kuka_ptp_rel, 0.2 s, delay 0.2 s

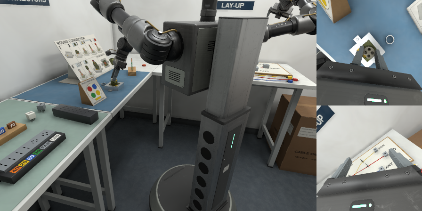R joints 76 141 -40 107 -71 -9 -40, 106 -814 1259, 45 -75 -47, -89 -35 -29, 110. L joints 116 8 -132 103 -72 10 71, 534 228 919, 11 40 -91, 96 -27 0, 33. Torso joints 683. Base. Camera -505 700 1292, 70 -56 -45, -62 -79 1

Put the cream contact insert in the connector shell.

R: PTP_REL {A1 0.04, A2 0.01, A3 -0.04, A4 -0.06, A5 0.02, A6 0.02, A7 -0.07}
L: PTP_REL {A1 0.29, A2 0.35, A3 0.28, A4 -0.02, A5 0.13, A6 0.42, A7 -0.31}
L: GRIP(47.8)
